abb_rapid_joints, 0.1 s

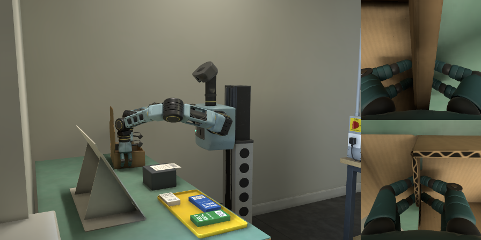R joints 94 34 -92 94 -96 83 145, 534 -118 21, 19 1 -98, -9 100 0, 0, tips 17 -10 128, 19 5 125, -19 5 124, -19 -9 125. L joints 112 21 -122 79 -64 72 143, 535 109 6, 0 1 -100, -8 100 1, 25, tips 19 21 109, 19 -21 109, -19 -21 109, -19 21 109. Torso joints 536. Base. Camera 589 1737 456, -20 -97 -13, -98 21 -1
T_ROB_R: MoveAbsJ [93.7,34.4,-92.2,93.8,-96.0,83.5,144.7], vmax, fine, tool0;
T_ROB_R: g_MoveTo 0.0;
T_ROB_R: Set_thumb [17.4,-10.3,128.3];
T_ROB_R: Set_index [18.6,4.9,124.9];
T_ROB_R: Set_middle [-18.6,5.3,123.6];
T_ROB_R: Set_ring [-18.6,-9.1,125.2];
T_ROB_L: MoveAbsJ [112.0,20.7,-122.1,79.3,-64.4,72.3,143.2], vmax, fine, tool0;
T_ROB_L: g_MoveTo 25.3;
T_ROB_L: Set_thumb [18.6,20.6,109.3];
T_ROB_L: Set_index [18.6,-20.9,108.8];
T_ROB_L: Set_middle [-18.6,-21.2,109.0];
T_ROB_L: Set_ring [-18.6,20.6,109.1];
Set_torso [535.7];
Set_base [0.0,0.0,0.0];

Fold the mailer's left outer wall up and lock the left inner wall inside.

T_ROB_R: MoveAbsJ [93.3,34.2,-92.5,93.4,-96.2,83.1,144.4], vmax, fine, tool0;
T_ROB_R: Set_thumb [17.5,-7.3,127.3];
T_ROB_R: Set_index [18.6,1.4,123.5];
T_ROB_R: Set_middle [-18.6,-0.5,120.9];
T_ROB_R: Set_ring [-18.6,-2.5,122.4];
T_ROB_L: MoveAbsJ [111.9,20.8,-122.1,79.3,-64.4,72.1,143.1], vmax, fine, tool0;
T_ROB_L: Set_thumb [18.6,20.1,109.1];
T_ROB_L: Set_index [18.6,-20.8,108.7];
T_ROB_L: Set_middle [-18.6,-20.8,108.7];
T_ROB_L: Set_ring [-18.6,20.7,109.4];
